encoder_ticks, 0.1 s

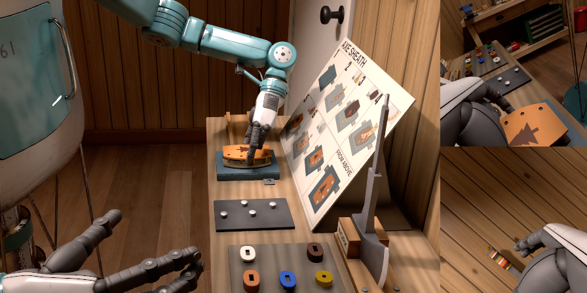R joints -22 41 -3 116 7 15 119, 416 -239 253, 45 89 9, 89 -45 5, 96, tips 15 -12 123, 21 106 124, 4 106 125. L joints 35 44 -30 58 93 -88 -76, 402 358 53, -33 -10 -94, -28 96 0, 44, tips 15 -7 124, 15 -86 125, 7 -45 63. Torso joints 356. Base. Camera 584 -595 552, -22 86 -45, 97 25 -1
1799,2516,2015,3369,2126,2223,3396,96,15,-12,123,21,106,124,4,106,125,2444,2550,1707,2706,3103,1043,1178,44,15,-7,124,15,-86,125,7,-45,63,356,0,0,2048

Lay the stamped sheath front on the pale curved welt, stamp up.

1799,2516,2015,3369,2126,2223,3396,96,15,-12,123,21,106,124,4,106,125,2441,2549,1708,2704,3103,1046,1176,29,15,-17,124,16,-76,125,7,-45,63,356,0,0,2048
